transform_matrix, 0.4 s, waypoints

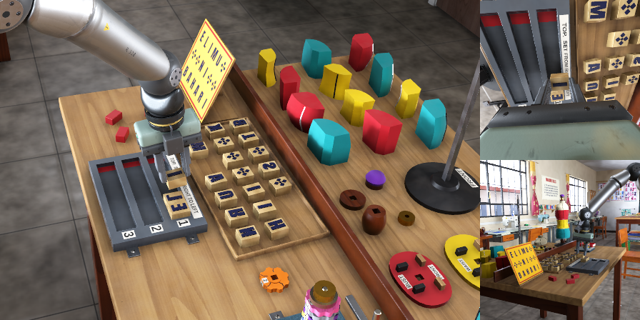R 526 138 853, 11 0 -99, 99 1 11, 35. Base. Camera 277 -789 1643, 30 73 -62, 94 -34 5
matrix: -0.006 0.994 0.108 0.526 1.000 0.006 -0.002 0.138 -0.003 0.108 -0.994 0.853; gripper: 0.035
base: 0.000 0.000 0.000

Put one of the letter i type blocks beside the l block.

matrix: -0.006 0.994 0.108 0.518 1.000 0.006 -0.002 0.144 -0.003 0.108 -0.994 0.847; gripper: 0.026
